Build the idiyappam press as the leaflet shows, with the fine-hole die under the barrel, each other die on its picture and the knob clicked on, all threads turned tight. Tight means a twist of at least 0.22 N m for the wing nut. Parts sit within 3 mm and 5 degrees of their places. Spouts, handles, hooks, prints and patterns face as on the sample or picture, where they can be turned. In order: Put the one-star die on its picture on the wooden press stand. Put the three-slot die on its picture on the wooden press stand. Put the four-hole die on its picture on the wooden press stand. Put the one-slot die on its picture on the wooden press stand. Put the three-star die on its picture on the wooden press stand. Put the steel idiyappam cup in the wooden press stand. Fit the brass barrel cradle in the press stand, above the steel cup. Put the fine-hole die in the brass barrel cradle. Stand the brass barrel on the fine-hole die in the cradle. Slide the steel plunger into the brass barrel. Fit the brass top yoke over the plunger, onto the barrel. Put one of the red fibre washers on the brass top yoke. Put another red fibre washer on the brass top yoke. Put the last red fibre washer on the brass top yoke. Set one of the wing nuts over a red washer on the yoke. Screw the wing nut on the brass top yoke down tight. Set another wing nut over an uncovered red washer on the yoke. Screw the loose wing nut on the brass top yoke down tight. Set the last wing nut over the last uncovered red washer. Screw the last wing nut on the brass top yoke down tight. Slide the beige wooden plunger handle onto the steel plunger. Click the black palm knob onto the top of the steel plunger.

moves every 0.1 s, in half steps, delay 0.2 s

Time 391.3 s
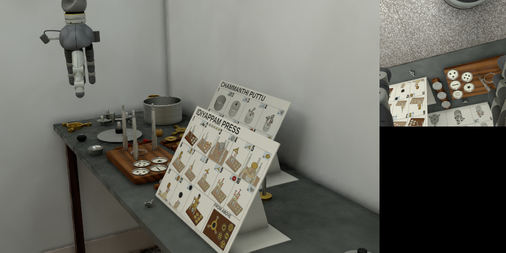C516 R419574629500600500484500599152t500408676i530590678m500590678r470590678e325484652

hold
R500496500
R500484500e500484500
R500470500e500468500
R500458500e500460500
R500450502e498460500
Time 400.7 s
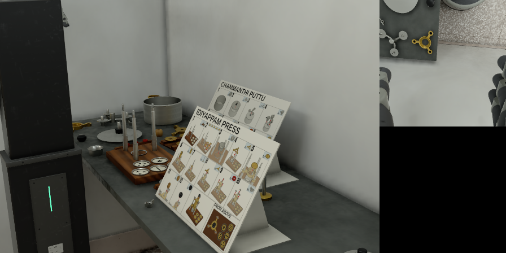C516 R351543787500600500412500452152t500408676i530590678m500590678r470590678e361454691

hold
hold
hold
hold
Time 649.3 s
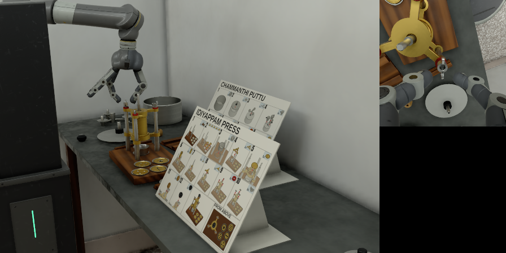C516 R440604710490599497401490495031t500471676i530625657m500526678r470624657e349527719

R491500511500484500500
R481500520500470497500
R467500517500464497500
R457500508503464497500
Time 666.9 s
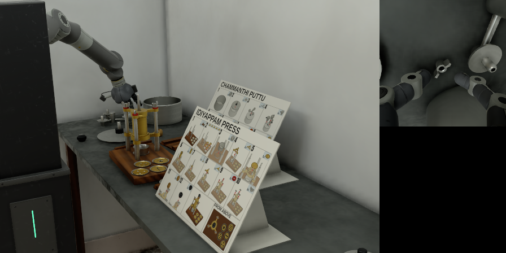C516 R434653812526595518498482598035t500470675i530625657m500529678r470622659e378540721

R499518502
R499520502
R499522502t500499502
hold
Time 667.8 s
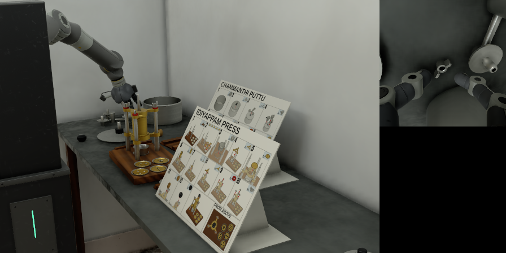C516 R434653812526595517498482598032t500471676i530625657m500527678r470623658e378541722

Rt500504500m500496500
Rm500496500
Rm500495500
Rt500504500
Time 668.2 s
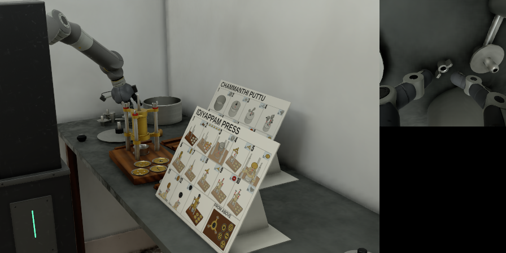C516 R434653811526595517498483598025t500473675i530625657m500521678r470624657e378541722

Rm500495500
Rt500499500m500495500
Rm500495500
Rm500495500
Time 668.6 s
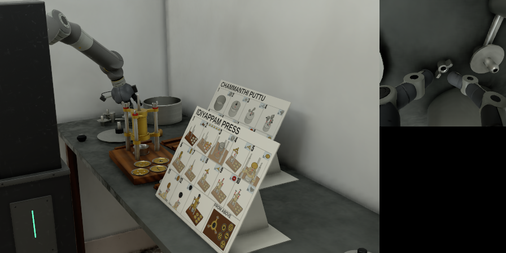C516 R434653811526595517498483598019t500473675i530625657m500516678r470625657e378541722

Rt500498501m500495500
Rt500498501m500495500
Rt500498501m500498500
Rt500502500i500499500m500496498r500499501
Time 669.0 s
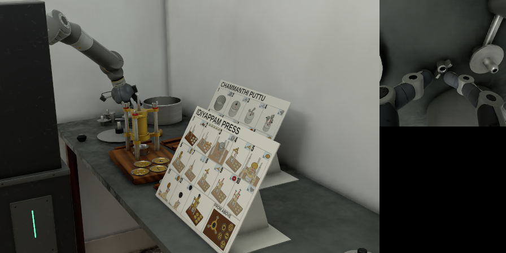C516 R434653812526595518498482598014t500472675i530625657m500510678r470625657e378541722

Rt500505500i500496503m500492496r500494505
Rt500509499i500493506m500487494r500493506
Rt500508499i500492506r500492506
Rt500507499i500492506r500492506
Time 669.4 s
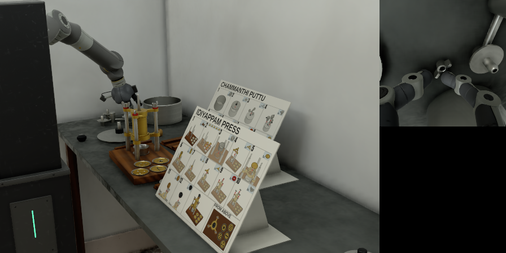C516 R434653812526595517498482598008t500473674i530622659m500504676r470622659e378541722

Rt500506499i500492506m500495498r500492506
R499516504504500501500i500492505r500492505
Ri500492505r500492505
Ri500492505r500492505
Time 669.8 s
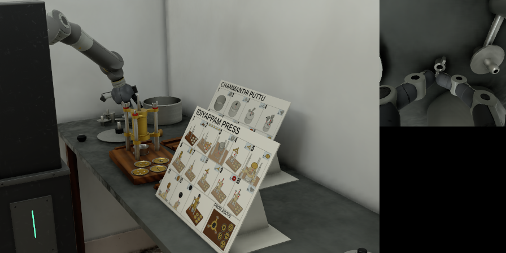C516 R434654812526595518498482598000t500476674i530612667m500500674r470612667e378541721

Ri500492505r500492505
Ri500492505m500494497r500492505
Ri500493503r500492504
Ri500496502
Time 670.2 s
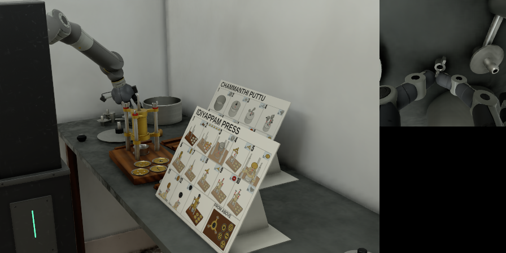C516 R434653812526595518498482598000t500477674i530603673m500500674r470603673e378541721

Ri500497501
Ri500497501r500497501
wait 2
Rt500503500i500501500m500497499r500501500
Rt500499500m500499500
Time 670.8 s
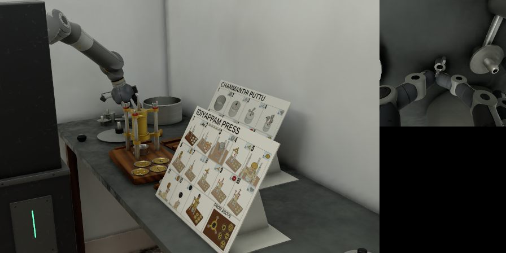C516 R434653812526595518498481598000t500477674i530594676m500500674r470594676e378541721

Rt500498500m500502500
Rt500497500m500503500
Rt500496501m500504500
Rt500490502i500508496m500515502r500508496
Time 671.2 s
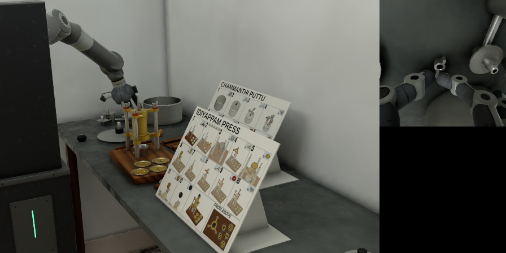C516 R434654812526595519498481598003t500475673i530596676m500502674r470596676e378541721

Rt500484503i500517490m500523503r500517490
Rt500481503i500518489m500521503r500518489
Rt500479504i500516489m500514502r500516489
Rt500478504i500513490r500513490
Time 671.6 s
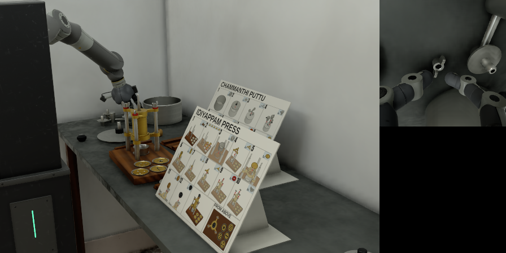C516 R434653813526595520497480598029t500471673i530612667m500523677r470612667e378541722

Rt500477504i500510492m500503501r500510492
Rt500477504r500507495
Rt500476503i500504497m500501500r500504497
Rt500476503m500501500
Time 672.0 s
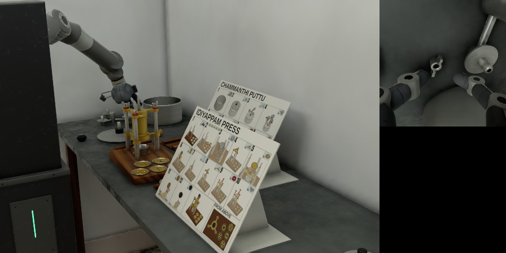C516 R434653813526595520497480598039t500466674i530623658m500528678r470624658e378541722

Rt500476503
hold
R501520490t500478503
R501496490
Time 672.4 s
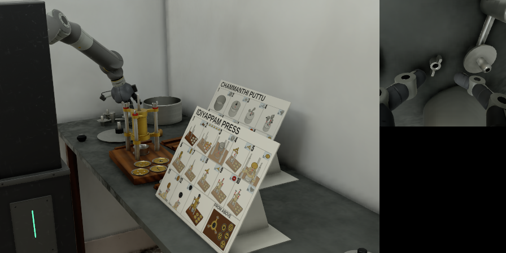C516 R434652814526595520497480598043t500461675i530625657m500528678r470625657e378541722

R501468490
R501448496
R500440500t500512499
R498466499t500521499
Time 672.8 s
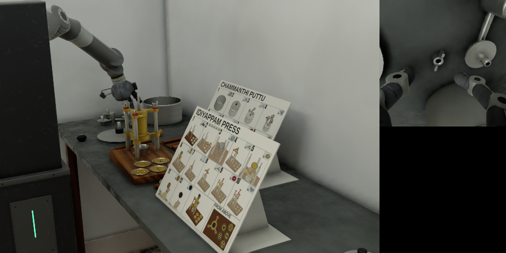C516 R434644812525595520498480598063t500442678i530625657m500528678r470625657e377534721

R499490502t500523498
Rt500517499
Rt500511499
hold
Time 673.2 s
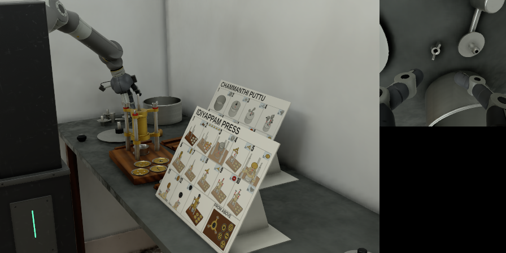C516 R434642812525595519498480598040t500465676i530625657m500528678r470625657e377530720

hold
R500502500
R500502500
hold
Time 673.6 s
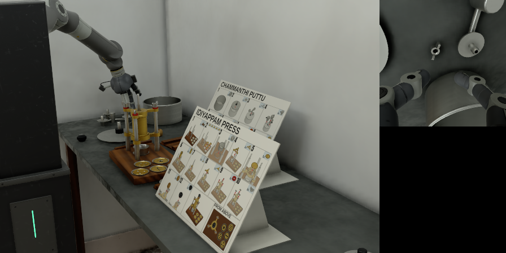C516 R434642812525595519498480598036t500469676i530625657m500528678r470625657e377531720

hold
R500516497496498505500t500501500m500498500
R499532494492496506500t500504499i500498502m500494498r500498502
R499542494493498505500t500503500i500500499m500497500r500500499
R498542499497500503500t500503499i500499500m500497499r500499500
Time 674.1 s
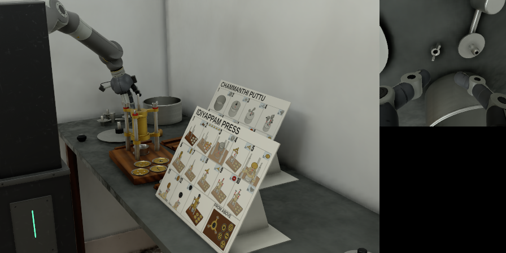C516 R433645812523596517497483599033t500470676i530625657m500526678r470624657e379534721

R497534500t500505498i500498502m500493498r500497502
R500522500t500501500i500503497m500499500r500503497
R500510500t500503499i500503497m500495499r500504497
R500504500t500499501i500504496m500502501r500507494
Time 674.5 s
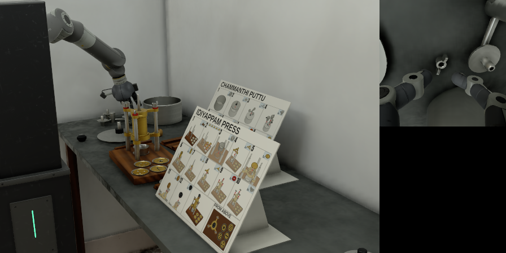C516 R433652811522596516497485599024t500473675i530620661m500521676r470618663e381541721

R500500500t500503500i500502498m500495499r500503497
Rt500506499i500499501m500491498r500497503
Rt500501501i500505495m500499501r500502498
Rt500502501m500500502
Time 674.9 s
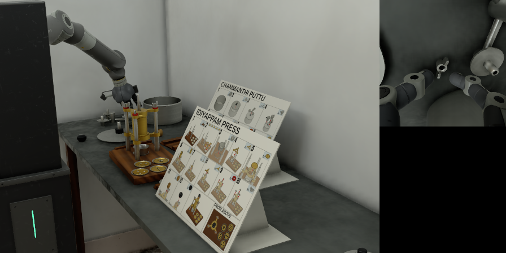C516 R433653811522596516497485599021t500475675i530619662m500519676r470622659e381541721

Rt500502501m500500502
Rt500503501m500497501
Rt500504500m500496500
Rt500504500m500495500
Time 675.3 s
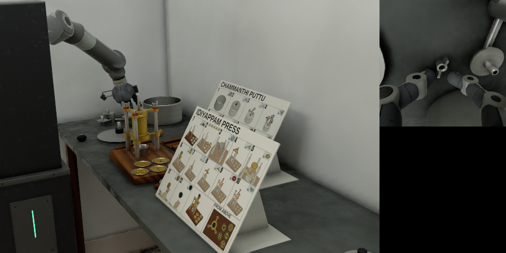C516 R433653811522596516497485599016t500478675i530619662m500517678r470625657e381541721

Rt500505500m500495500
Rt500504500m500495500
Rt500504500m500495500
Rt500505500m500496500
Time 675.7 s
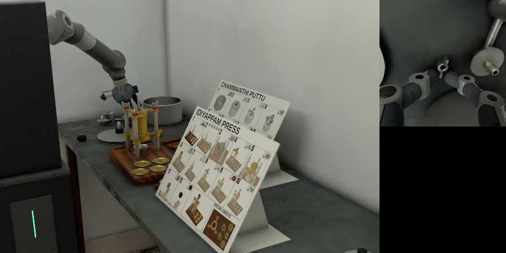C516 R433653811522596516497484599004t500483676i530619662m500511678r470625657e381541721

Rt500501500m500499500
Rt500503498i500504496m500494497r500498502
Rt500506497i500501500m500488494r500493506
Rt500509496i500496503m500485493
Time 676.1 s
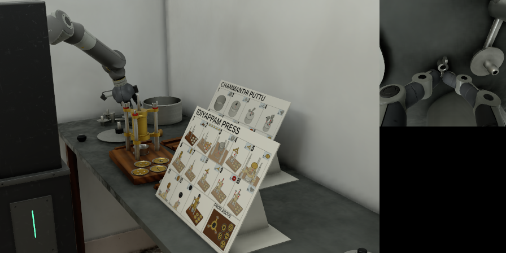C516 R433653811522596516497484599002t500485676i530619662m500510679r470625657e381541721

Ri500494505m500487494r500492506
Ri500492506r500492506
R500500500i500492506r500492506
Ri500493505r500492505
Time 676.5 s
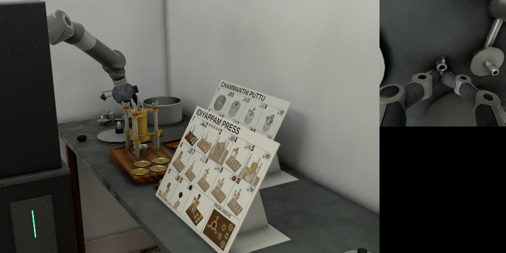C516 R433653811522596516497484599000t500485675i530614666m500507677r470616664e381541721

R500502500r500492505
Ri500499501r500492505
Rr500492505
Rr500492505
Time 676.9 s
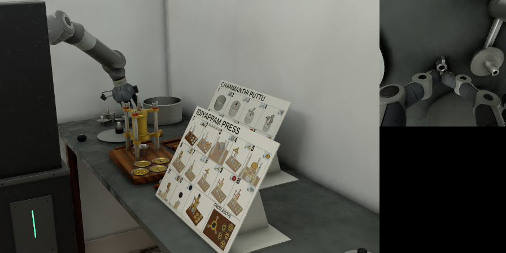C516 R433654811522596516497484599000t500485675i530608671m500507677r470606671e381541721

R500502500
hold
hold
Rr500500499
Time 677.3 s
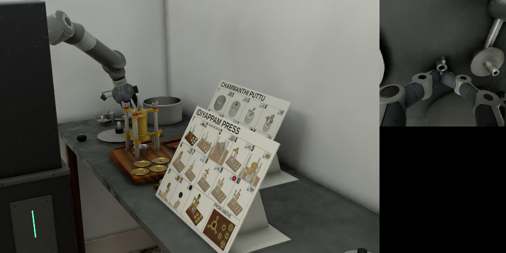C516 R433654811522596516497484599000t500485675i530607671m500507677r470598675e381542721

hold
hold
R500488500i500501499r500497501
R500470500
R500444500
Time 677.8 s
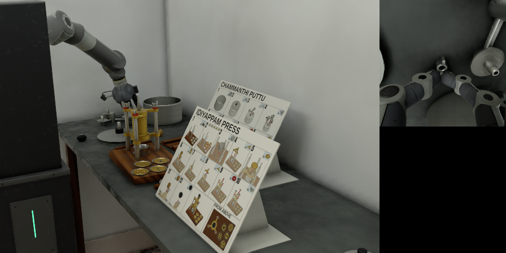C516 R433653811521596516497485599000t500485675i530607671m500507677r470598675e381541721

R498426499
R500418497
R501422490500504500500e481446495
R503434471500518500500e472442490
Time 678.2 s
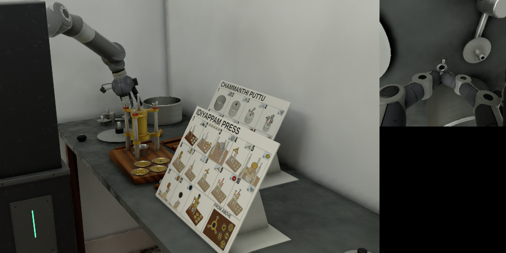C516 R433638811522596516497484599000t500485675i530603673m500507677r470595676e379529720

R504446446499532502500
R508452418497546500500
R512452398498558499500
R511452387498564499500
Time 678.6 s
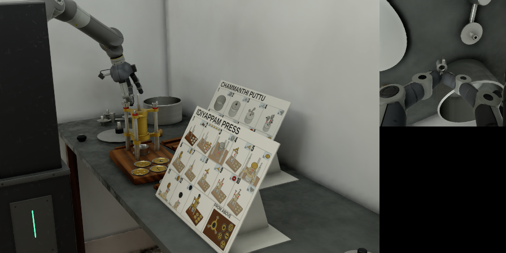C516 R435625800524596511519484597000t500485675i530603673m500507677r470595676e372514716

R512450382497566500500
R515450382497568500500
R515450382497568500500
R512452382497568500500e465464476
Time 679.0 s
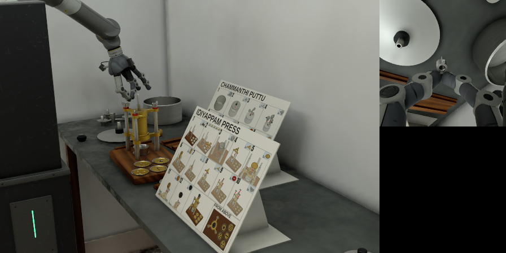C516 R437614774527596499563483576000t500485675i530603673m500507677r470595676e362500710

R513452381497568500500e470470477
R515452382497568500500
R516450381497568500500
R516450381497568500500
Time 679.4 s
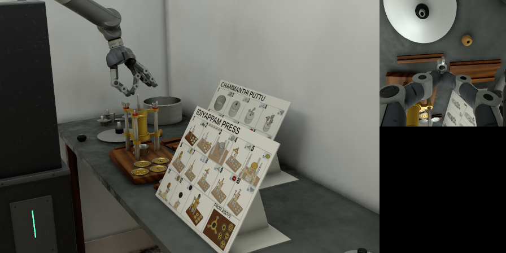C516 R440605752523596488589484542000t500485675i530603673m500507677r470595676e356491704

R515450382497568500500
R518452382497568500500
R517454379496568502500
R516458378496570502500
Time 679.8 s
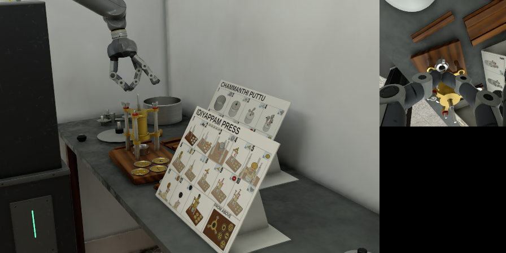C516 R443594725514597478598484492000t500485675i530603673m500507677r470595676e355484698

R517464376497570500500e514490493
R517480379497568500500
R517498386497564500500
R514522408497552500500
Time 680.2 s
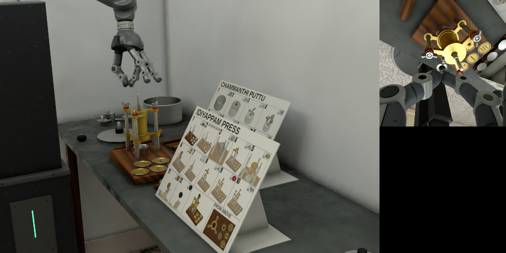C516 R446586695499597474578485439000t500485675i530603673m500507677r470595676e358480695

R509540432499536502500
R505548463497520500500
R503544484498510499500
R501526496
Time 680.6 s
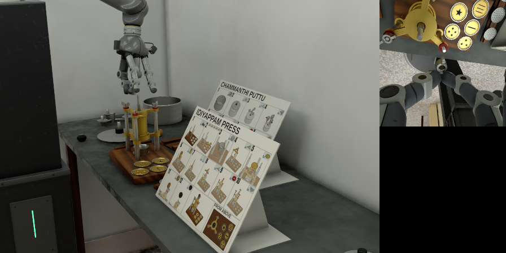C516 R448592680490596475557485419000t500485675i530603673m500507677r470595676e366484699

hold
R498500499
hold
R500502500
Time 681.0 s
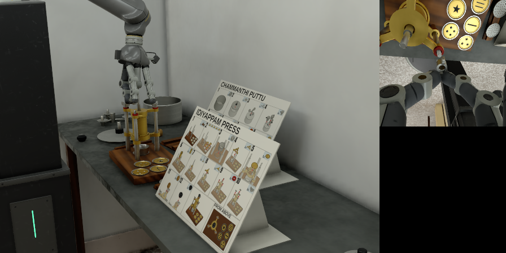C516 R448597679490596475555484418000t500485675i530603673m500507677r470595676e366486700

R503516500505500504500
R501532498506500508500
R503534497
R500526500
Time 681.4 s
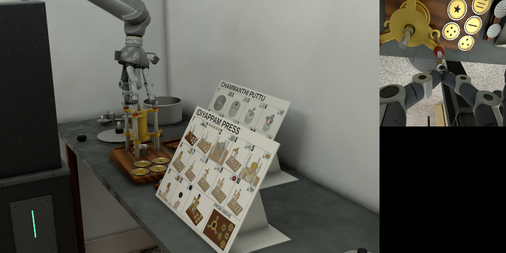C516 R448599679488597477555487418000t500485675i530603673m500507677r470595676e370486700

R497512500
hold
hold
Rt500505498i500503498m500494497
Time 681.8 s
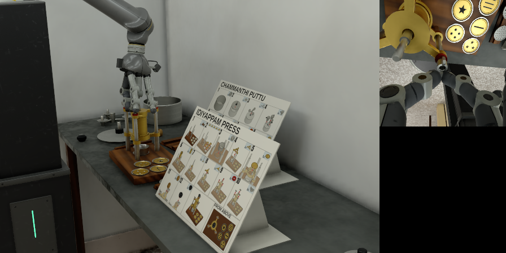C516 R448604679487597478556489418000t500485675i530603673m500507677r470595676e372488702

Rt500501500i500501500m500499500
Rt500498500m500501500
Rt500497500m500502500
Rt500496500m500504500
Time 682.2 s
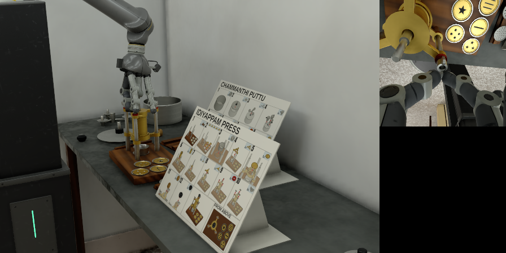C516 R448604679487597478556489418002t500484676i530603673m500509678r470595676e372488702

R500500500t500491500i500506496m500511500r500508496
Rt500487500i500513491m500516500r500517491
Rt500491500i500516488r500517491
Ri500512491r500516490
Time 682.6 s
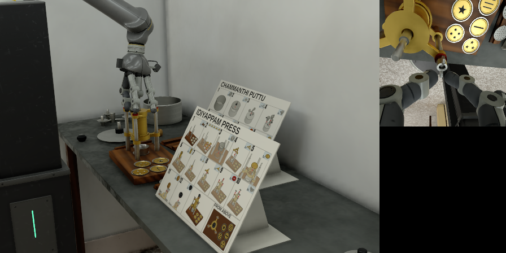C516 R448604679487597478556489418018t500477676i530608670m500518678r470602673e372488702

Ri500510492r500514489
Ri500506495r500511491
hold
Ri500501499r500504497
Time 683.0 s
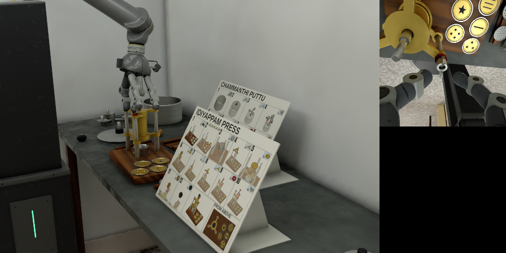C516 R448604679487597478556488418031t500472676i530623658m500526678r470621660e372488702

Ri500502498
hold
R497500495503492500500i500503497
R492500488504478498500
R494500476507468498500
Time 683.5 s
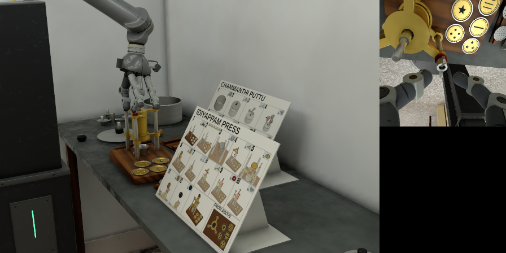C516 R448604678488597478559489420031t500472676i530622659m500526678r470625657e371487701

R504500464507464498500
R518500460507464498500
R533500467507466498500
R542500481507466498500
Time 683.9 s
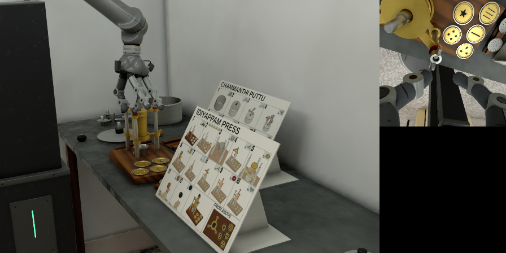C516 R450604671495598482579492439031t500472676i530622659m500526678r470625657e372480694

R546500502507466498500
R533500517508466499500
R509500520508466499500
R488500524508466499500
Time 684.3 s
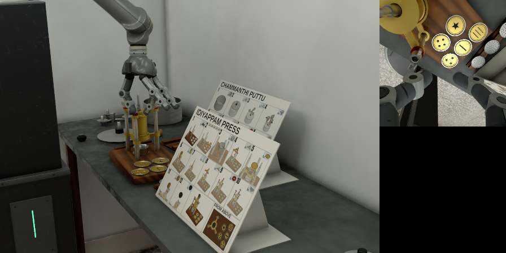C516 R458604672500599487592495461031t500472676i530622659m500526678r470625657e380476689

R474500525507466501500
R475500534507466501500
R484500544507468501500t500498501
R499502548507468504500
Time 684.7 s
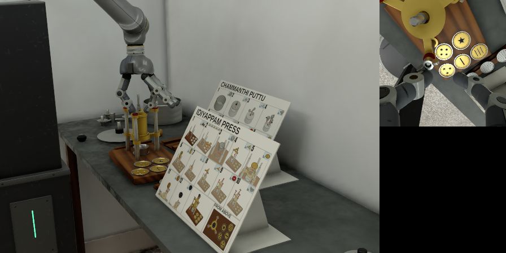C516 R454604678502600493599497487030t500473675i530622659m500526678r470625657e378470682

R517502548507466504500t500498501
R533502535507466504500
R541500516507466504500t500501500
R539500494506474502500
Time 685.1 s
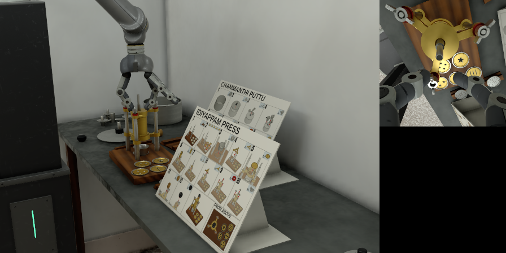C516 R457605687501600497600499510034t500469677i530622659m500526678r470625657e383470680

R533500476t500504499
R519500459e518500494
R498500452500500500500t500503499e506494487
R479502459
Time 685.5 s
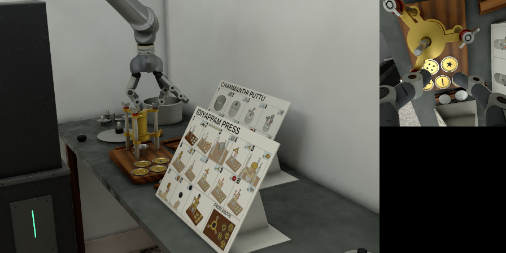C516 R464605684500600500598500521032t500471676i530622659m500526678r470625657e389470678

R465502471
R458502488t500498500
R458502509t500496500
R465502526t500495501
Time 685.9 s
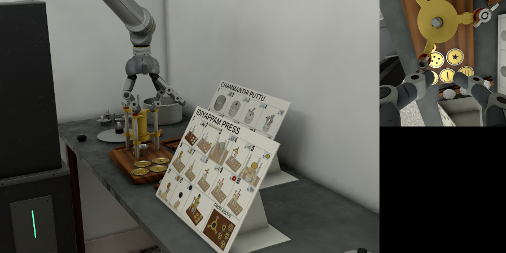C516 R458605678500600500598500521027t500475675i530622659m500526678r470625657e387467674

R481502539
R501502543t500497501
R521502538
R532502524
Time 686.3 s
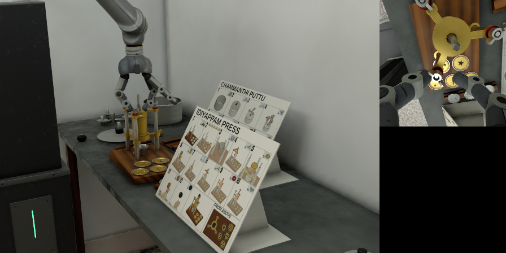C516 R454605685500600500598500522033t500469676i530622659m500526678r470625657e383467676

R540500505
R538500485t500503500
R531500469t500504499
R514502455t500504499
